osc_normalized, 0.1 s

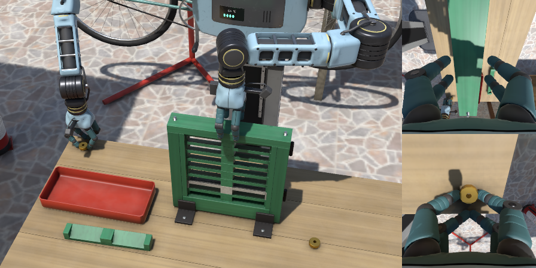R 270 -483 776, 0 0 -100, -1 -100 0, 23, tips 19 -20 131, 19 19 131, -19 7 127, -19 -5 127. L 444 10 1094, 0 1 -100, 100 -1 0, 58, tips 19 37 131, 19 -37 131, -19 -36 131, -19 36 131. Base. Camera 1393 150 1987, -70 -16 -69, -21 98 -2

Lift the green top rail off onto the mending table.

[0.000, 0.000, 0.000, 0.000, 0.000, 0.000, 0.86, 0.000, 0.000, 0.000, 0.000, 0.000, 0.000, 0.000, 0.000, 0.000, 0.000, 0.000, 0.000, 0.000, 0.000, 0.000, 0.000, 0.000, 0.000, -0.04, 0.000, 0.000, 0.000, 0.000, 0.000, 0.000, 0.000, 0.000, 0.000, 0.000, 0.000, 0.000, 0.000, 0.000, 0.000]
